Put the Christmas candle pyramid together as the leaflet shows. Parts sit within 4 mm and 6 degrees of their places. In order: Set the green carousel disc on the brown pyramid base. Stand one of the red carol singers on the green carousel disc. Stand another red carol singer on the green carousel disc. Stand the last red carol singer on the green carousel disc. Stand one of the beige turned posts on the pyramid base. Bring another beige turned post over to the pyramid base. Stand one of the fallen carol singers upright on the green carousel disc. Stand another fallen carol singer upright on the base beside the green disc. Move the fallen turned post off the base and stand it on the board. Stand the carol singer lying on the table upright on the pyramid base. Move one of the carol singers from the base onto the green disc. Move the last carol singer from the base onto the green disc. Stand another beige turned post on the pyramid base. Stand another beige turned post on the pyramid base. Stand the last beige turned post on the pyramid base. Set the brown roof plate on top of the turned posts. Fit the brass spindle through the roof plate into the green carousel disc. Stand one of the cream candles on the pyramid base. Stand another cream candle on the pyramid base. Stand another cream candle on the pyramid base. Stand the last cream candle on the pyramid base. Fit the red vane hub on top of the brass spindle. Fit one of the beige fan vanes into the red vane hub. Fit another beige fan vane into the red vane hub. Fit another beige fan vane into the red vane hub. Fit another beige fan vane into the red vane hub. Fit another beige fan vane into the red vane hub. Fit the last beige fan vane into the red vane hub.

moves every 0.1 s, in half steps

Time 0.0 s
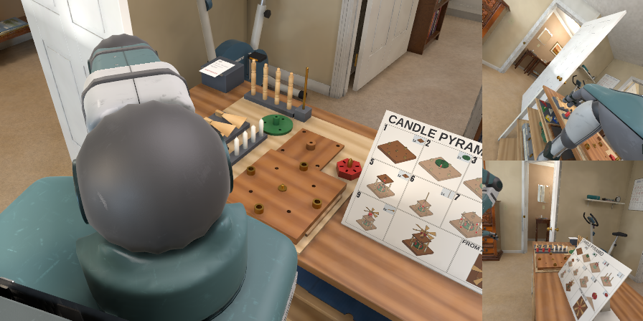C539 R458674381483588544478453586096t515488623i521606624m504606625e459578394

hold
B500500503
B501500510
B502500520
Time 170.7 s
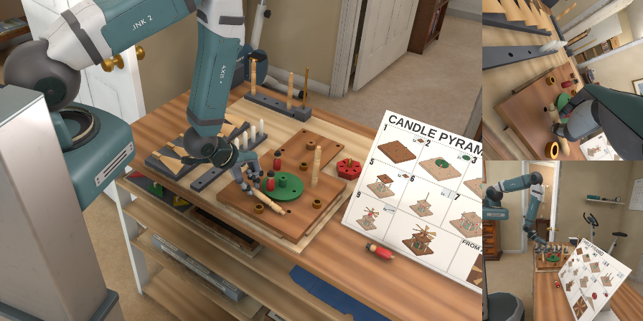C539 R507697461530594481559497581003t515534624i516560625m506544567e489560453

R500526500499500504500
R500520500
R500512500499500501500
hold
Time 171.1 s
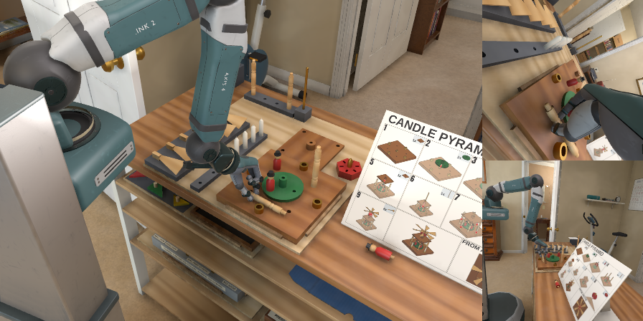C539 R507701461528594480559499581003t515534624i516560625m506544567e490564453

R500502500t500504499i501496499
Rt500505498i501494498
Rt500506498i501493498m500500498
R500502500t500505499i501495499
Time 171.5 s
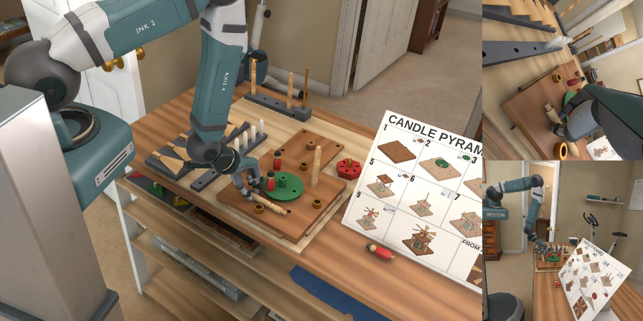C539 R507701461528594480559500581003t515534624i516560625m506544566e490563453

Rt500502500i500499500m500500499
Rt500499500i500501500m500500501
Rt500496500i499503500
Rt501496500i500504500
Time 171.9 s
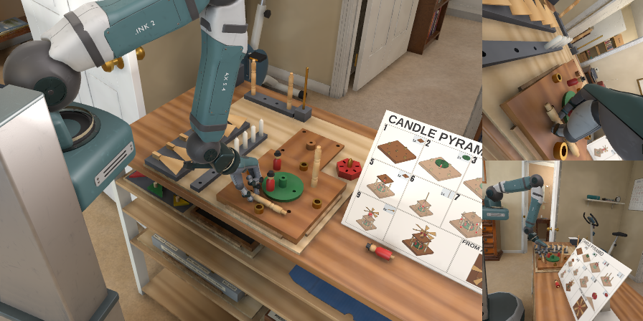C539 R507702461528594480559500581005t515532624i516562626m506544566e491564453

hold
Rt500498500i500503500
hold
hold
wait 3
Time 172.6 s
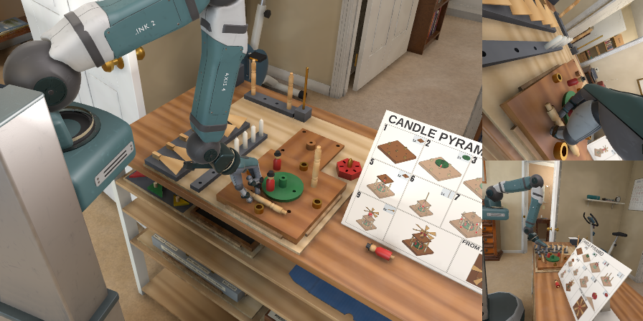C539 R507702461528594480559500581010t515529624i516565625m506544566e491564453

R501502501503502500500
hold
hold
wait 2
Rt501505500i500496500m500499508
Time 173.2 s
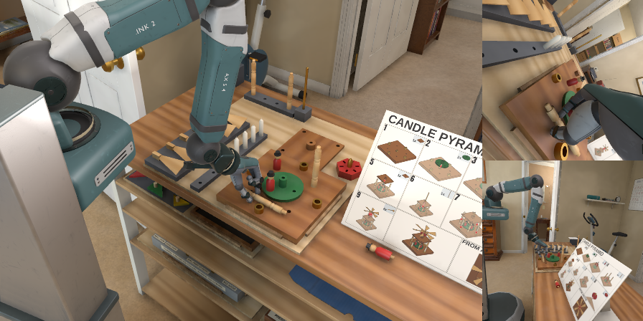C539 R507702461528594481560499580011t515529624i516565625m506544567e491564453

hold
Ri500495500
Rt500504500i500495500m500501502
Rt500504500i500495500
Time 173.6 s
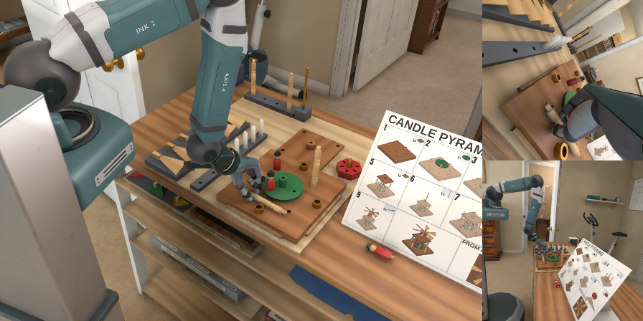C539 R507702461528594481560499580005t515532625i515561626m506543574e491564453

Rt500502499i500497499
Rt501506498i501494498m500500498
Rt502510497i502490496m500500497
Rt502512496i502489496m500500497
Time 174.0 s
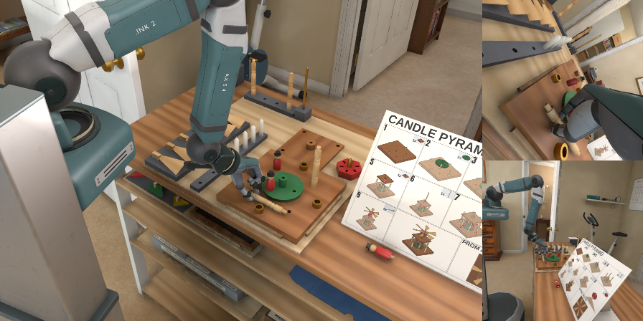C539 R507702461528594481560499580003t515533624i516559625m506544572e491564453

Ri502489496m500500497
Rm500500497
Rm500500497
Rm500500497
R500498500
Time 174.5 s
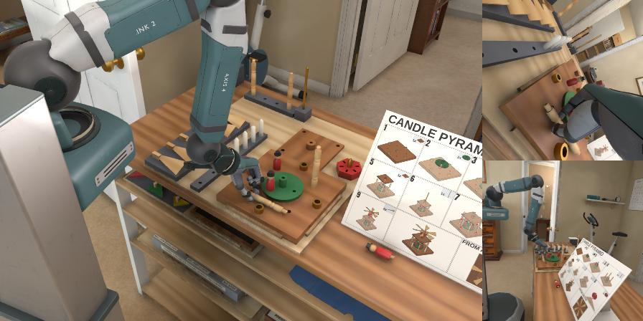C539 R507702461528594481560499580003t515534624i516559625m506544568e491564453

R500490500m500500497
R500480500t501510497i501491497m500500497
R500474500t501506499i501494499m500500497
R500474500t501505499i501496499
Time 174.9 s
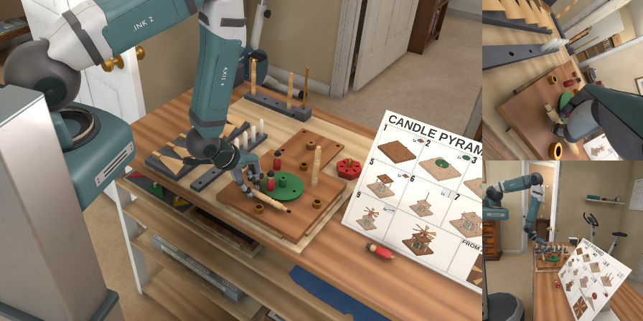C539 R507698461528594481560499580004t515533624i516560626m507544565e490560453

R500480500i501495499
R500486500m500500501
R500492500
R500494500
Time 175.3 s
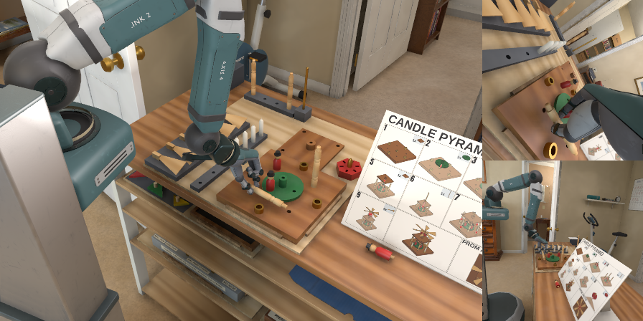C539 R507695462528594481559499580004t515533624i516560626m507544565e488557452

hold
hold
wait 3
R500486500
R500466500
